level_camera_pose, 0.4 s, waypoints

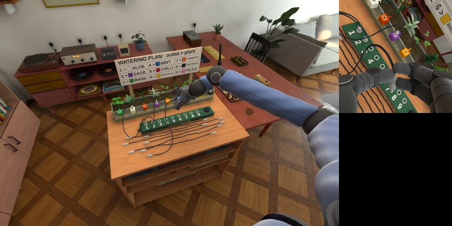R 48 656 728, -35 78 52, 33 -42 84, 0, tips 0 -13 159, 15 5 161, -15 11 160. Base. Camera 920, 0 73 69, 100 0 0
R512664432465578552533458584000t500500500i500500500m500500500 B500500500

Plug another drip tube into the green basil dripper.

R476658437456563564552460575000t500504498i500497498m500497499
